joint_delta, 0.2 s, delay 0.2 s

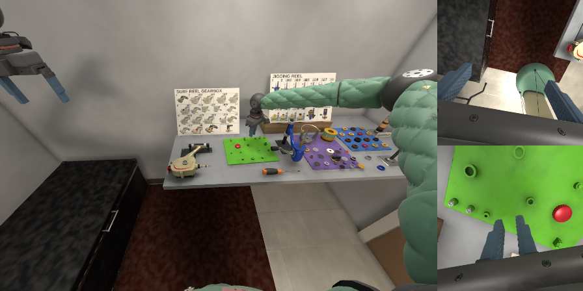R joints 99 40 -118 88 -81 68 4, 853 -263 874, 0 0 -100, -65 76 0, 19. L joints 127 76 -106 113 106 -105 37, 603 498 1233, 0 0 -100, 0 -100 0, 110. Torso joints 657. Base. Head -4 41. Camera 129 -4 1427, 75 -5 -66, -7 -100 0

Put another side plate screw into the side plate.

R473522517438498506210500 B500500500
